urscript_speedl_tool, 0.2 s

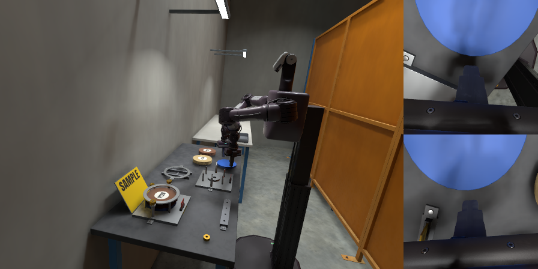R 215 567 1536, 0 100 0, -98 0 -21, 0. L 253 566 1355, 0 100 0, 98 0 21, 0. Base. Camera 624, 2 25 97, 100 -7 0

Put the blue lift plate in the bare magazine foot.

speedl(in_tool([0.000, 0.000, 0.000, 0.00, 0.00, 0.00]), a=5) # right
rq_move(255) # right
speedl(in_tool([-0.004, 0.000, -0.001, 0.00, 0.00, 0.00]), a=5) # left
rq_move(255) # left
set_base([0.000, 0.000, 0.00])
